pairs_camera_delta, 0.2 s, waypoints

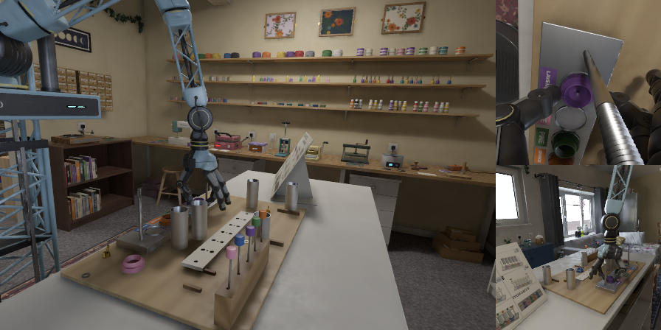R -169 118 920, -5 98 20, 98 9 -20, 42, tips 0 -35 175, 30 95 177, 0 31 178, -30 95 176. Base. Camera 369, 5 -98 -21

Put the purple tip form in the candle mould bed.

position x=+0 y=+1 z=+0 rotation rx=+0.0 ry=+0.0 rz=-0.1 grip=-14 thumb thumb_x=+0 thumb_y=+4 thumb_z=-1 index index_x=+0 index_y=+0 index_z=+0 middle middle_x=+0 middle_y=-6 middle_z=-1 ring ring_x=+0 ring_y=+0 ring_z=+0 | base forward=+0 left=+0 turn_left=+0.0
